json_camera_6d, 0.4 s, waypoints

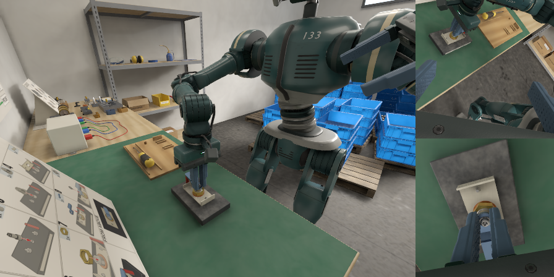R -23 121 508, 1 90 43, -81 26 -53, 13. L 270 -122 335, -73 36 59, 21 -70 69, 110. Base. Camera 388, -3 -91 -42
{"right": {"position": [-0.023, 0.121, 0.508], "rotation": [0.587, 0.339, -0.735, -0.809, 0.262, -0.526], "gripper": 0.013}, "left": {"position": [0.270, -0.122, 0.335], "rotation": [-0.656, -0.621, -0.430, 0.209, -0.696, 0.687], "gripper": 0.110}, "base": [0.000, 0.000, 0.000]}

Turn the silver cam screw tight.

{"right": {"position": [-0.020, 0.119, 0.513], "rotation": [0.998, 0.018, -0.059, -0.062, 0.430, -0.901], "gripper": 0.013}, "left": {"position": [0.270, -0.122, 0.335], "rotation": [-0.656, -0.621, -0.429, 0.209, -0.696, 0.687], "gripper": 0.110}, "base": [0.000, 0.000, 0.000]}
